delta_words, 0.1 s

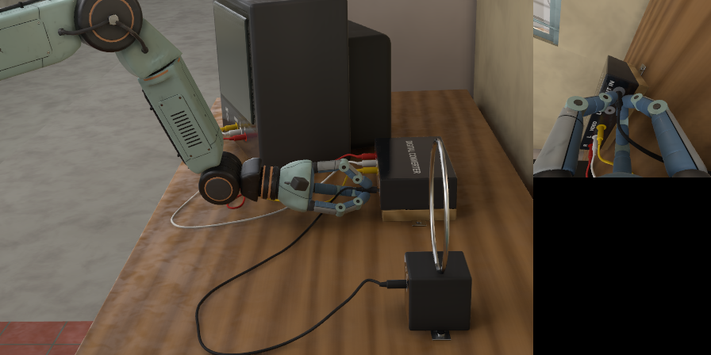R 139 521 1281, 99 14 -5, -14 98 12, 4, tips 0 -16 146, 4 5 144, -6 4 144. Base. Camera 569, -2 35 94, 100 6 0

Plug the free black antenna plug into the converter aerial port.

R right 8 near 1 tipnear 6 tipleft 1 open 7t500520489i479485483m520487484 B500500500
